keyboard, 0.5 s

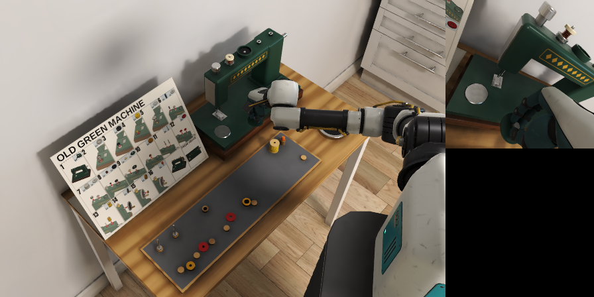R 110 1087 953, 0 100 -1, -43 0 90, 4, tips 16 37 124, 24 57 125, 6 56 125, -10 42 57, -22 41 51. Base. Camera 1222, 0 80 61, 100 0 0

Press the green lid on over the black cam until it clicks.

> a6 r101 w59 x4 thumb -1 -2 1 index 0 1 0 middle 0 1 0 ring 0 1 -1
